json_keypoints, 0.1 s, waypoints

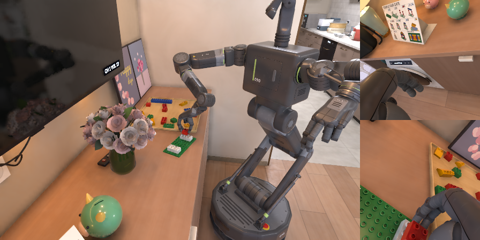R 390 -212 60, 0 0 -100, 47 -88 0, 25, tips 16 27 124, 23 67 125, 6 67 125, -10 42 56, -22 42 51. L 359 420 327, 0 0 -100, -100 0 0, 77, tips 15 0 124, 24 -93 126, 6 -93 125, -10 -40 66, -21 -39 60. Base. Camera 983 671 692, -47 -75 -47, -84 54 0
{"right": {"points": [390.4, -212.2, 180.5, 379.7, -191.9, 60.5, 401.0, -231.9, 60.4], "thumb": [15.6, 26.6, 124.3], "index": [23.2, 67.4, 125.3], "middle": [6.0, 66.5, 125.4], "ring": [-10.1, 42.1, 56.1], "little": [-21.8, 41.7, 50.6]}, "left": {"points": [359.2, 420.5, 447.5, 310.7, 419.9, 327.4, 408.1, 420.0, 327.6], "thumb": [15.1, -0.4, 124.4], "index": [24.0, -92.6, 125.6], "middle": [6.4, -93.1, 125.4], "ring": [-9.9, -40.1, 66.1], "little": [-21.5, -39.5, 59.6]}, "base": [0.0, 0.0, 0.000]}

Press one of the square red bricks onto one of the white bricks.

{"right": {"points": [388.0, -209.5, 175.5, 382.6, -196.0, 55.4, 397.7, -223.1, 55.7], "thumb": [17.8, 59.7, 111.2], "index": [21.5, 51.6, 120.1], "middle": [5.3, 48.0, 117.3], "ring": [-10.6, 41.6, 56.8], "little": [-21.5, 41.7, 50.6]}, "left": {"points": [359.3, 420.2, 447.3, 310.6, 420.5, 327.2, 408.4, 419.7, 327.4], "thumb": [14.3, 0.7, 124.3], "index": [24.2, -93.2, 125.6], "middle": [6.4, -93.3, 125.4], "ring": [-9.9, -40.2, 65.4], "little": [-21.0, -39.5, 59.3]}, "base": [0.2, 0.1, 0.001]}
